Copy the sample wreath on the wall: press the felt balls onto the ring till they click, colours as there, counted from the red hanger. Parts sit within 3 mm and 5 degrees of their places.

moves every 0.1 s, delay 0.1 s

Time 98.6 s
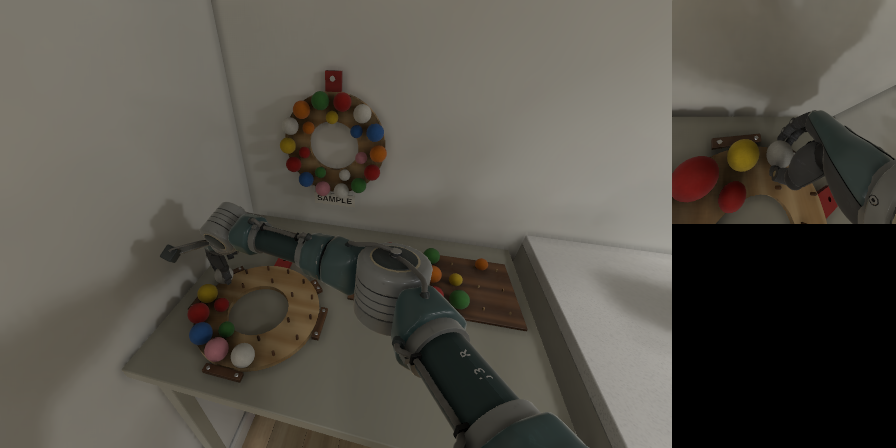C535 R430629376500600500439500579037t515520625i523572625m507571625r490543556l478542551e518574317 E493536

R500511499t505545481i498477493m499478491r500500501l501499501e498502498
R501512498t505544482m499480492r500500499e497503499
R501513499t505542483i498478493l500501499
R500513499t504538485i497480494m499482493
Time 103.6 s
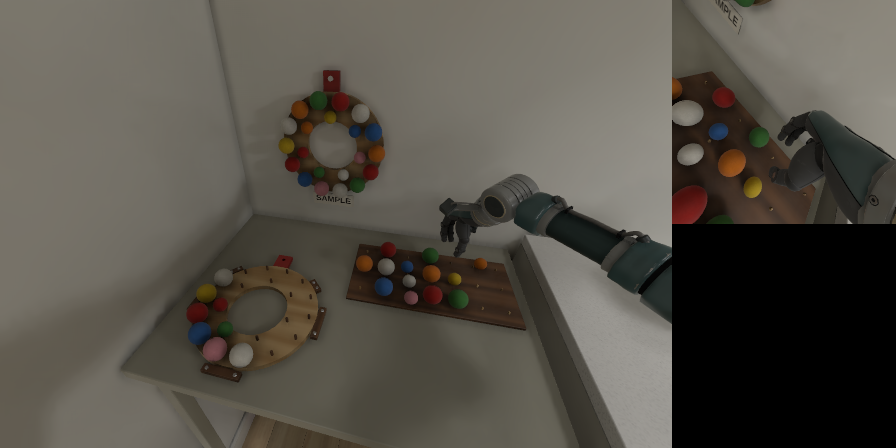C535 R574616390500600500493500600042t515518624i524575625m506575625r490541566l479539559e607564288 E493536

R544506503501507500500
R531510502500505499500
R520513501500504499500
R509510500
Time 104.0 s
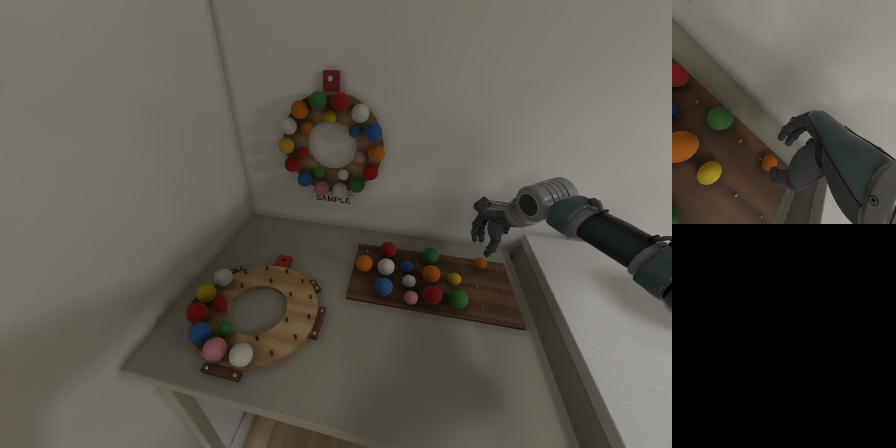C535 R593619392500600500502500600042t515518624i524575625m506575625r490541566l479539559e608565286 E493536

hold
hold
hold
hold
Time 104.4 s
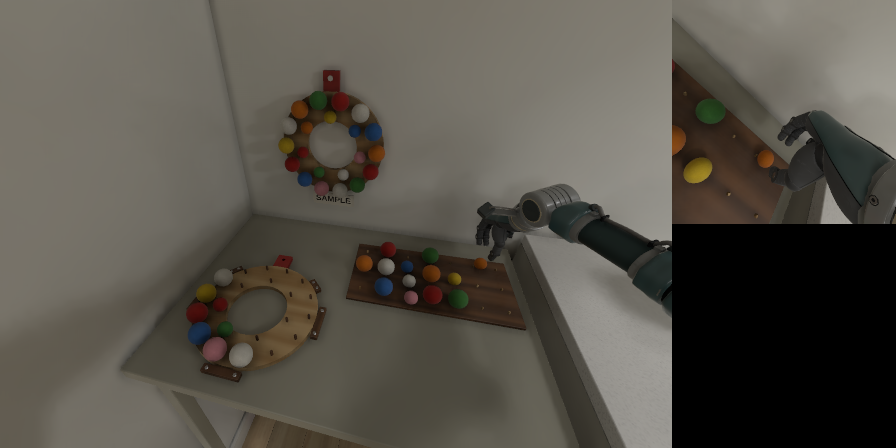C535 R595621392500600500504500600042t515518624i524575625m506575625r490541566l479539559e609566285 E493536

hold
R498498498
hold
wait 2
R498513498
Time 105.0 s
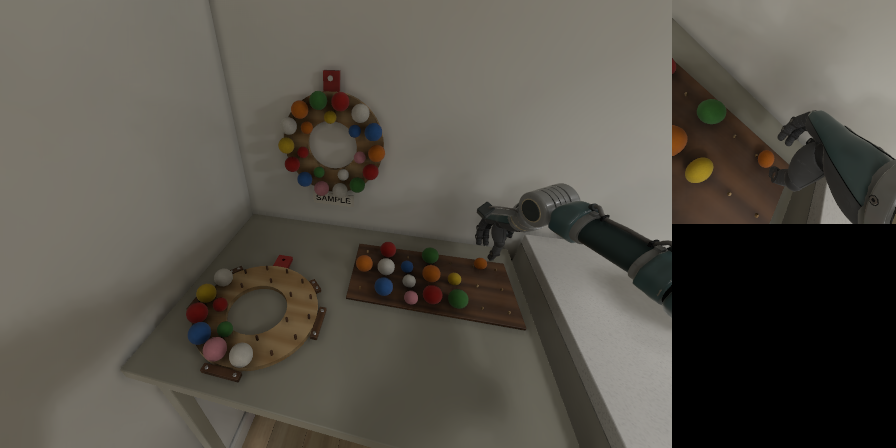C535 R595621392500600500504500600042t515518624i524575625m506575625r490541566l479539559e609566285 E493536

R497527498
R498530498
R499521499
R499512498e498502502
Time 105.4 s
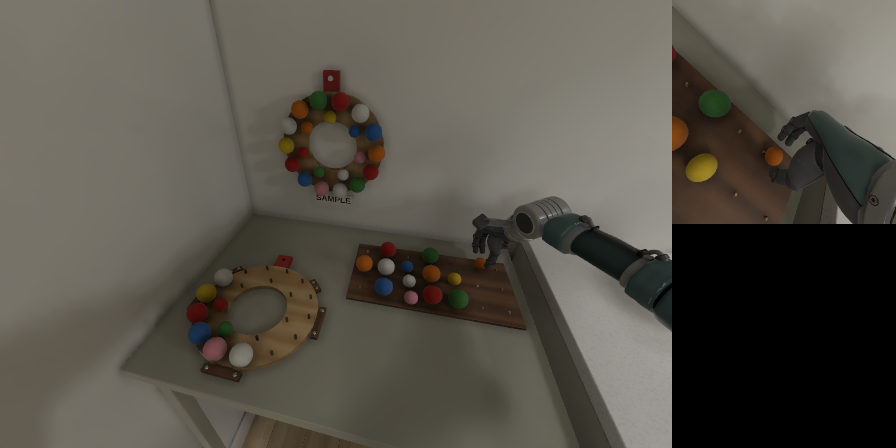C535 R595629392500600500504500600042t515518624i524575625m506575625r490541566l479539559e608569286 E493536

R499507498t500503500i499497500m500497500
R499502499t500505500i499495500m500495500
R499501499i500495500m500495500
Rt500504500i500495500m500495500
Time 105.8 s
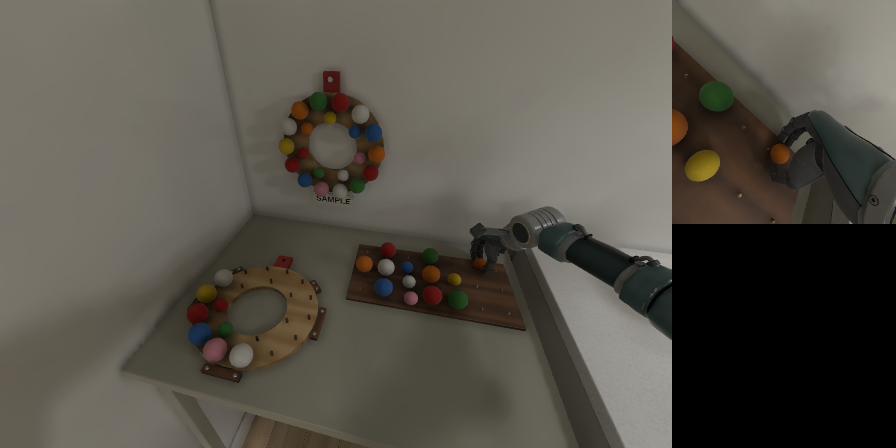C535 R595634392500600500504500600037t515521624i523573625m506572625r490541566l479539559e608570286 E493536

Rt500504500i500495500m500496500
Rt500504500
R499498498
R499492498t500509498i500496499m500496498r500500498l500501498
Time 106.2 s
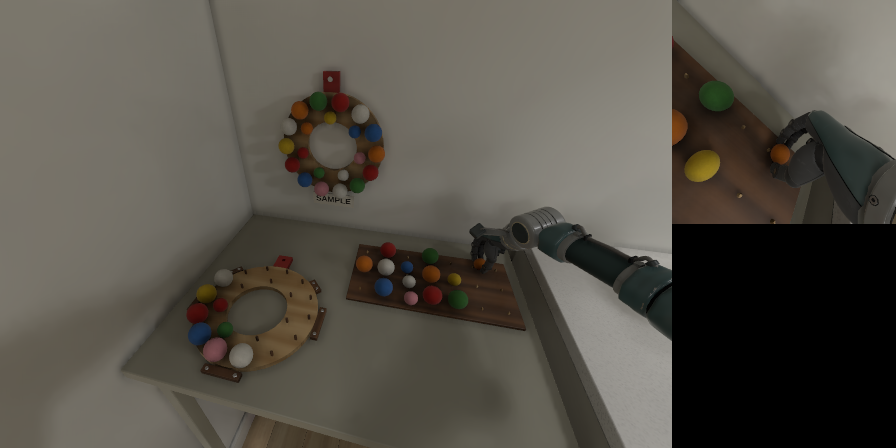C535 R595634392500600500504500600028t515524625i524567626m506567625r490541566l479539559e608570286 E493536

R498483498t501515496i499493498m500493497r500500497l501500497
R493467498t501516496i499492498m500492497r500500497l501500497
R486457497t502516495i499491497m500491497r500500497l501500497
R474462496500499500500i499491498r500500497
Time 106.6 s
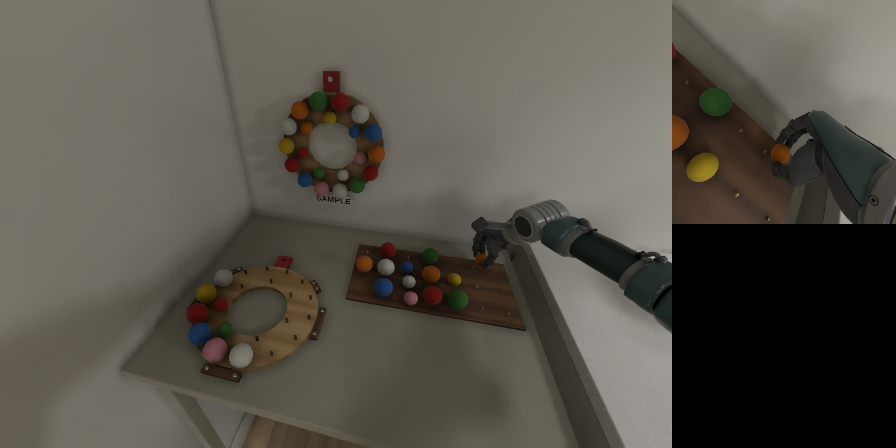C535 R594628391500600500504500600025t515527624i524566625m506566625r490540564l479539557e608568285 E493536

R463477495r500500497l500500498
R451490494499498500500r500500497l500500498e494496509
R444495493500498500500e493496510
R440497492500498500500r500501497l500501498
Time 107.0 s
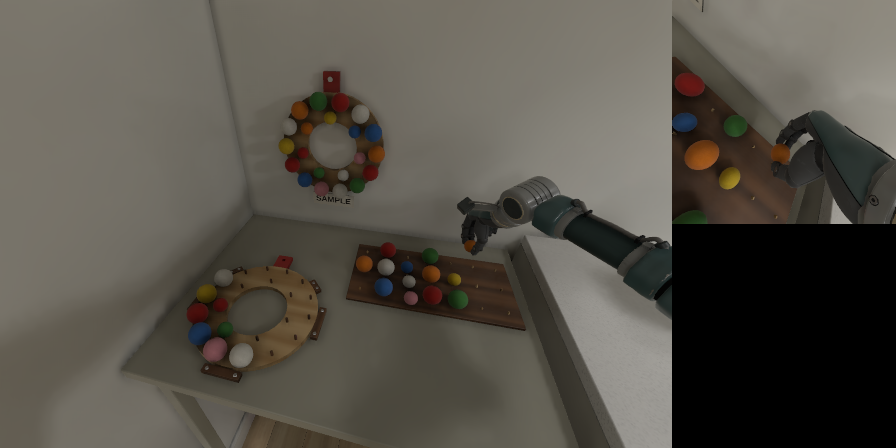C535 R581617390500600500503500600024t515527624i524566625m507566625r490540560l479539554e608565286 E493536

R440499491500498500500
R439500492
R439500492500498500500t502516496r499501499l500501499
R439499492500498501500
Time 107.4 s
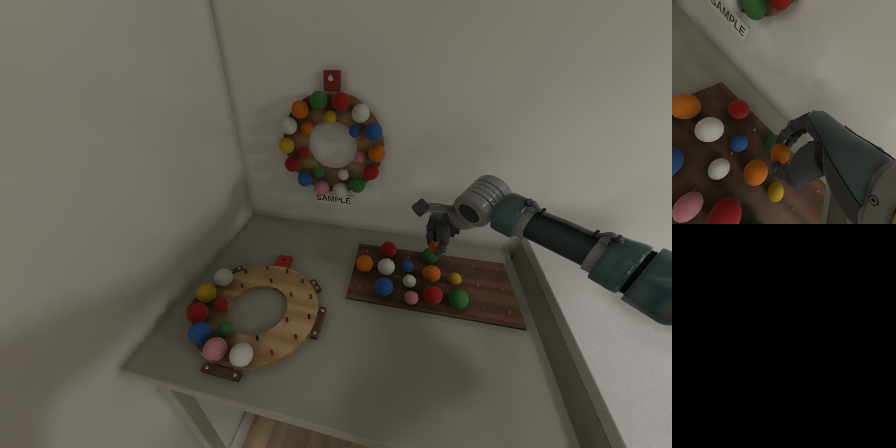C535 R557616387501600500500500600024t515527624i524566625m507566625r491541557l479540552e604565292 E493536

R440499492500498500500e478502521
R440500492500498500500r500501499e474501523
R440499492500498500500e471501524
R440500491499498500500e470500523
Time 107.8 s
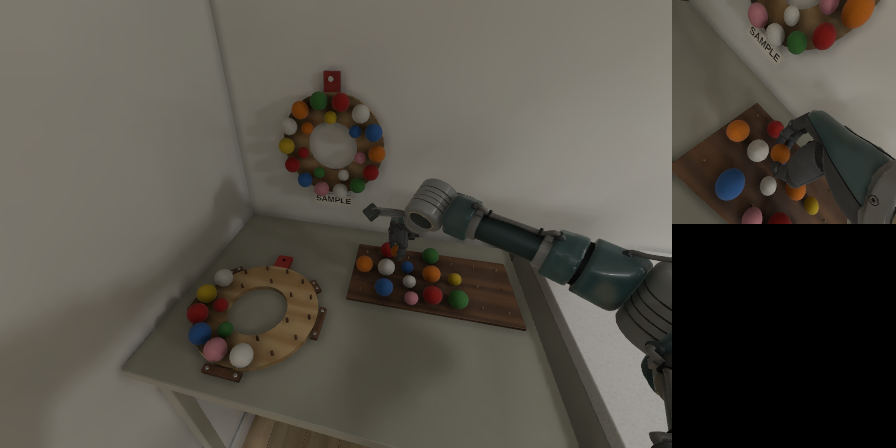C535 R533616384500600500497500600024t515526624i524566625m507566625r490542557l478541551e595566301 E493536

R440499492500498500500
R440499492500498500500
R440500492500498500500t502515497i499492498m499493498l500501500
R440500492500498500500
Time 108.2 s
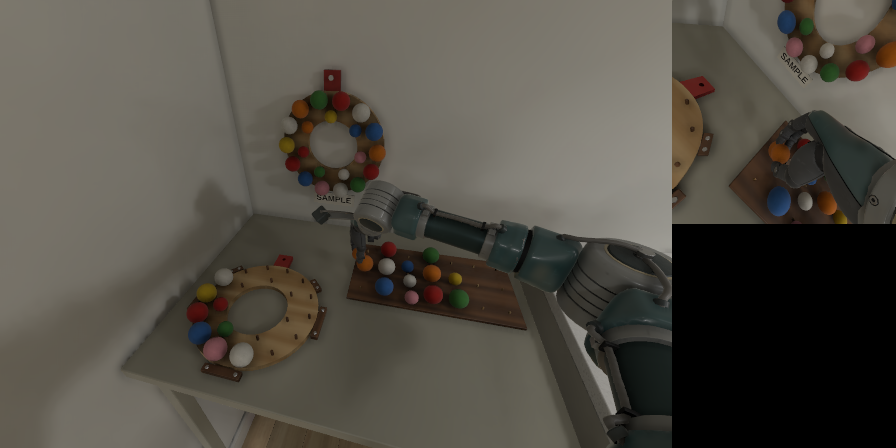C535 R509616381500600500495500600024t515526624i524566625m507566625r490543556l478541551e582566310 E493536

R439499492e456499518
R440499492500498500500t501512497i499494498m500494498
R440499492501498500500t501509498i499495499m500496499
R440501491500498500500t501506498i499496499m500497499
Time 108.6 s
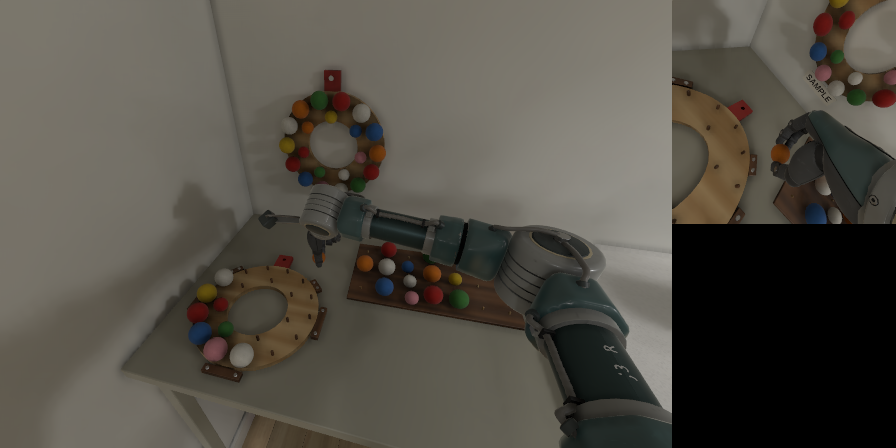C535 R486616378500600500492500600025t516526624i524566625m506565625r490543556l478542551e564566317 E493536

R440500491500498500500t501505499i499497499r500500501l501499501e448500508
R440499492t501505499m500498499e446497505
R442499492501498500500t501509498i499496499m500496499r500500502l501499501
R447503492t501514496i499493498m500494498r500500501
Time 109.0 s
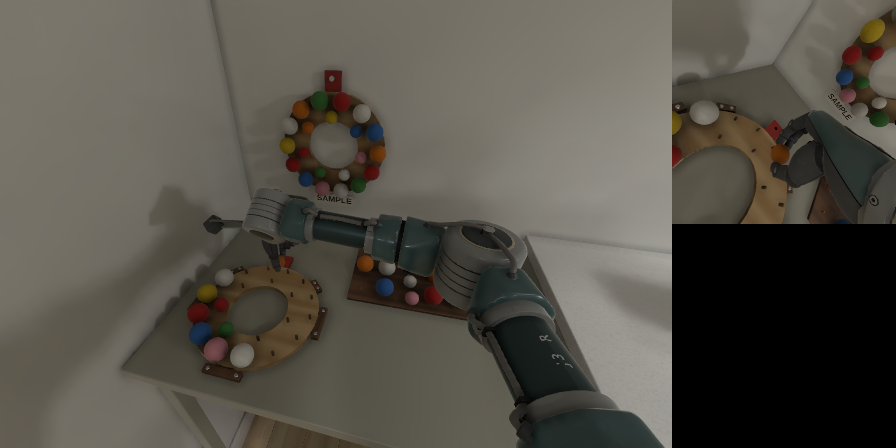C535 R462616375500600499490501599026t516525624i524566625m506566625r490542557l479541552e544567321 E493536

R455506493501498500500t501517496i499492498m500493498r500500499
R468511495t501517496l500501499
R479514497i499491498m500492498r500501498
R490510498500499501500t501515496
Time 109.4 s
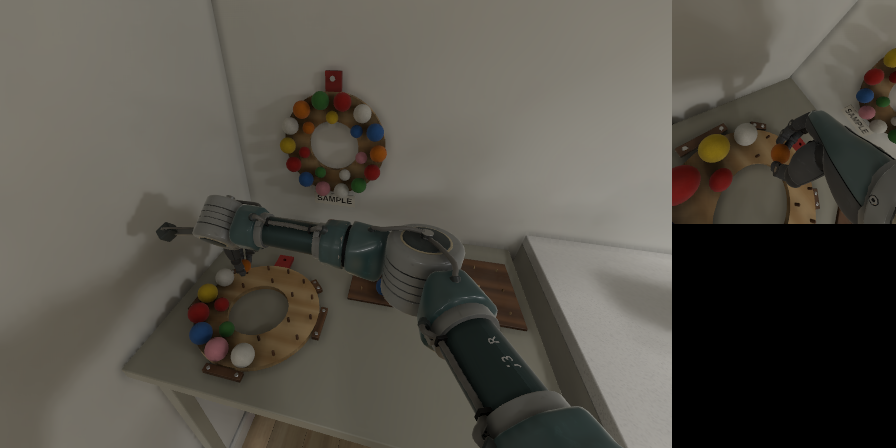C535 R444619372501600500487500599024t516527624i524566625m506566625r490542557l479541552e527568319 E493536

R496504499t501513497i499493498m499493498
Rt501510498i499495499m499495498
Rt500507499i499496499m500496499
Rt500505499i499497499m500497499
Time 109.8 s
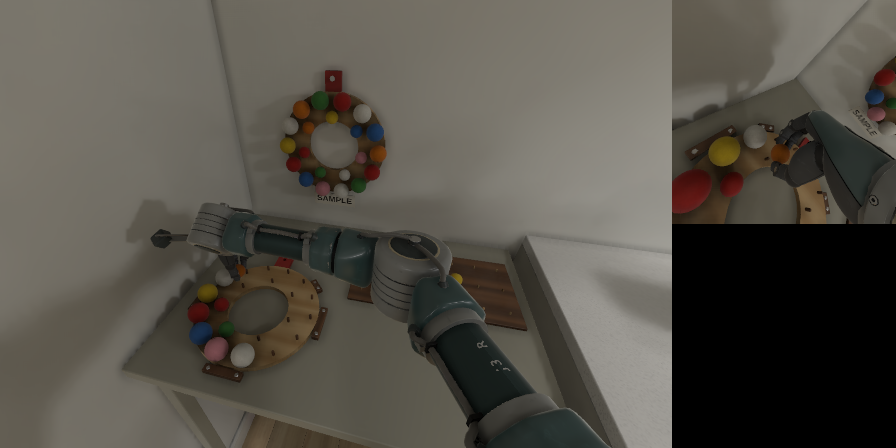C535 R441622372500600500486500599025t516526624i524566625m506565626r490543556l478542551e524570319 E493536

Rt500504499m500498499r500499502l500499502
Rt500504499i500498499m500499499r500499503
R501500499t500504499r500499503l501499503
Rt501508498i499497499m500497499
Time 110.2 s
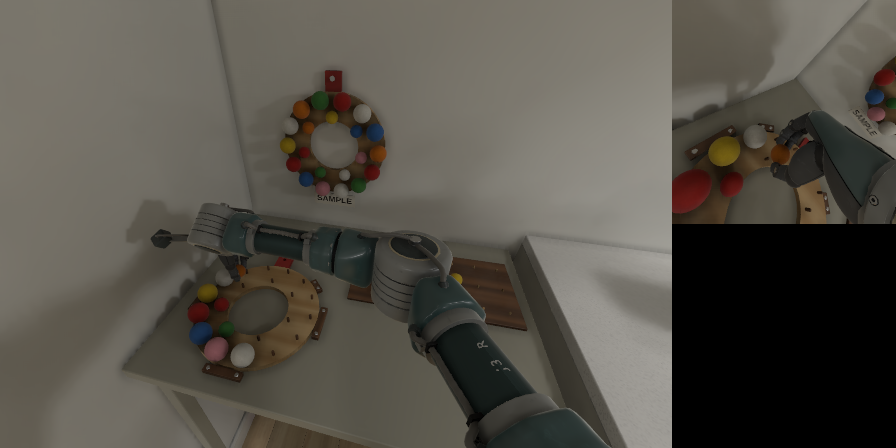C535 R441622372500600500486500599026t515525624i524566625m506566625r490542558l478541553e524570319 E493536

Rt501513497i499494499m500494498
Rt502517496i499491498m500492497r500500498l500500499
Rm500492497l500500498
Rm500492497r499501497
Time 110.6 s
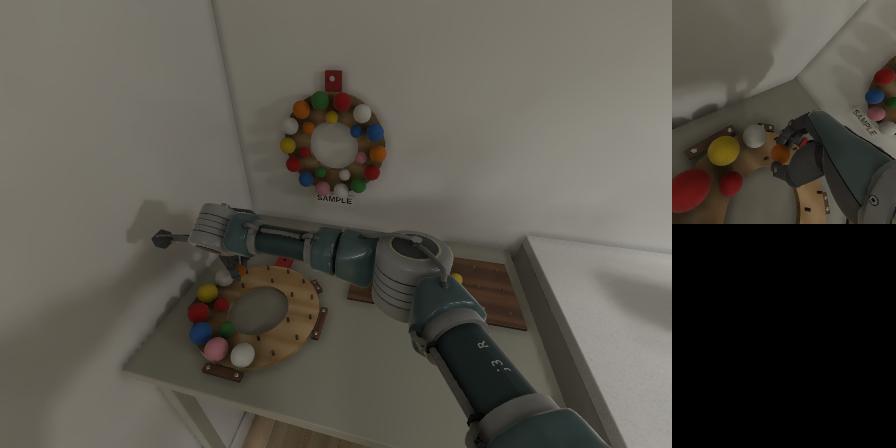C535 R442622372500600500486500599025t516526624i524566625m506566625r490542559l479541554e525570319 E493536

R500504499t501514497i498492498m500493498l500501498
R499512499t501512497i499493498m500494498
R499517499t501510498i499494499e495506499
R499517499t501509498i499496499m500496499
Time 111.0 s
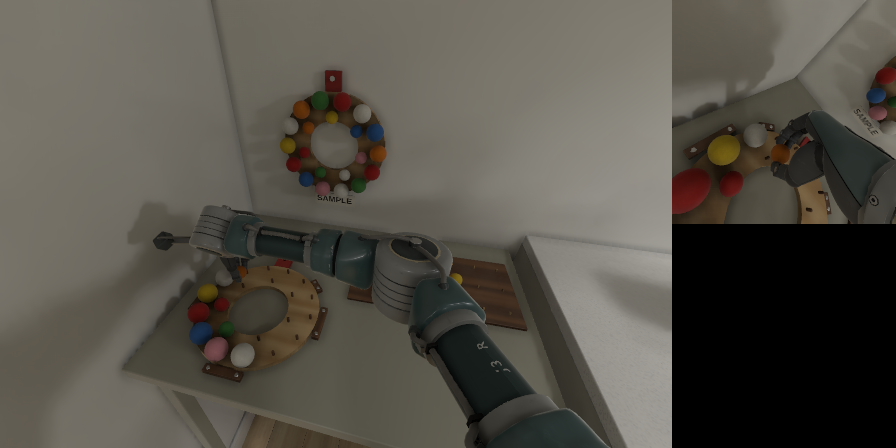C535 R442624372500600500486500599025t516526624i524566625m507565625r490543557l478541551e525571319 E493536

R500514499t500507498
R500514498t500505499i499497499m500497499l500500501
R500512499t501515496i499492498m499493497r500499502l501499502
R500512499t503529490i498485495m499486494
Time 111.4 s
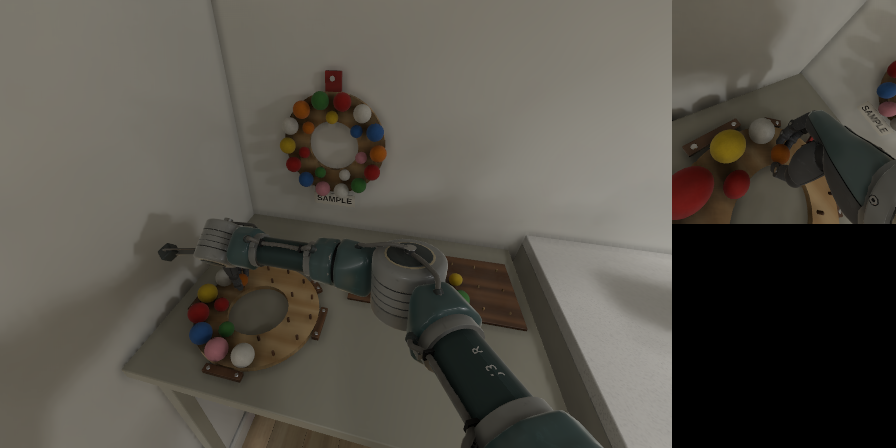C535 R441630372500600500486500599026t515525624i524566625m507566625r490543556l478542551e524574318 E493536

R500511499t505543480i497478492m499479490r500500501
R500511498t505543479i497478491r500501499l500501499
R500513498r500501498
Rl500501498
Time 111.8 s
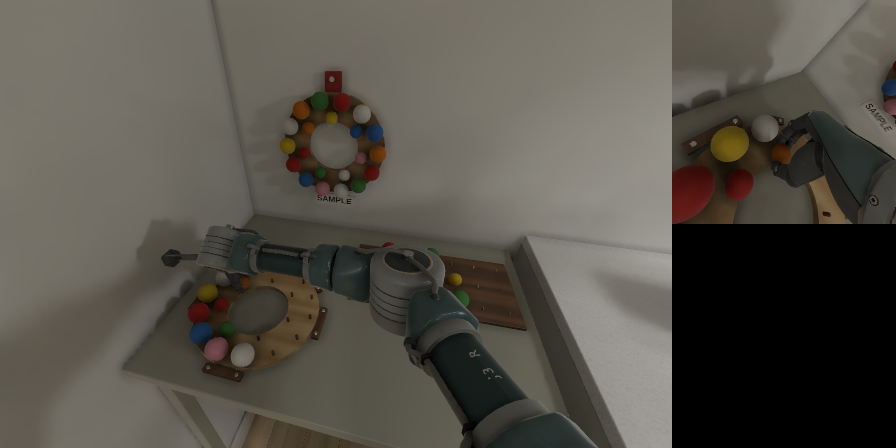C535 R441633373499600501486499599022t516528624i524565625m507564625r490542558l478541553e523576318 E493536

R500508499t504539482i497480493m499481491
R500503499t504535485i497483494m499483493
R500498499t503532487i497484495m498484494
R500496498t503530489i498486496m498486495r500501499
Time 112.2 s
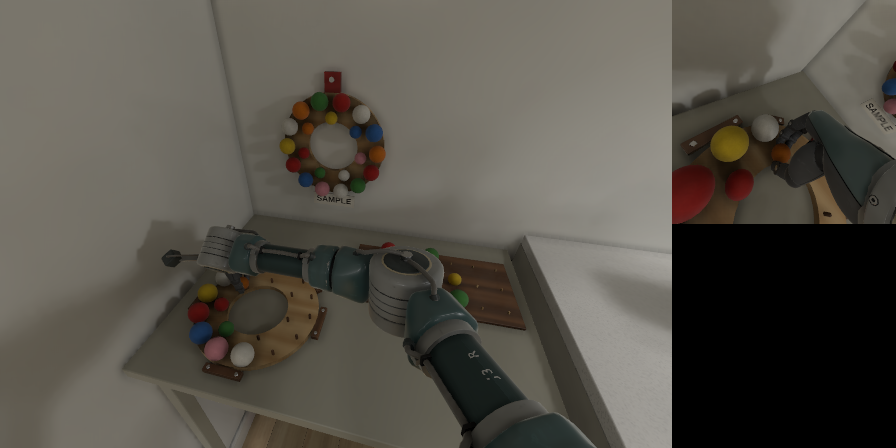C535 R441633373499600500486500599022t516527624i524565625m507564625r490543556l478542551e523576318 E493536

R500495498t503528490i498487496m499487495
Rt502525491i498487496
R500495499t502523492i498488496m500488495
Rt502522493i498489497m500489496
